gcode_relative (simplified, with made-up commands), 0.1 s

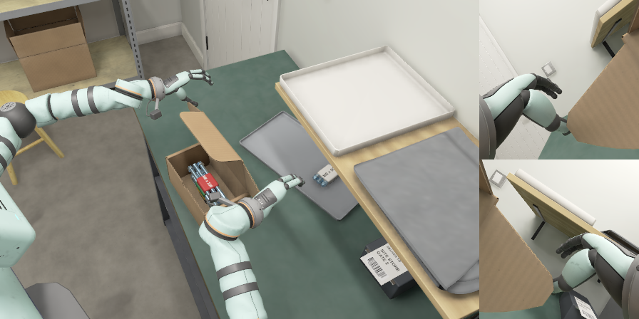R 683 -157 1029, 71 7 -71, 70 -25 67, 58, tips 13 4 104, 18 74 105, 3 75 105. L 755 229 1029, 63 -31 -71, -74 2 -67, 59, tips 12 -3 105, 18 -75 105, 3 -75 105. Base. Camera 197 -520 1856, 44 47 -77, 74 -68 1

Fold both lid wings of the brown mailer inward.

T1 G91 G1 X-7.5 Y3.3 Z-1.0 A0.0 B0.0 C0.0 S58.3
T2 G91 G1 X-7.7 Y-0.1 Z-0.9 A0.0 B0.0 C0.0 S59.6
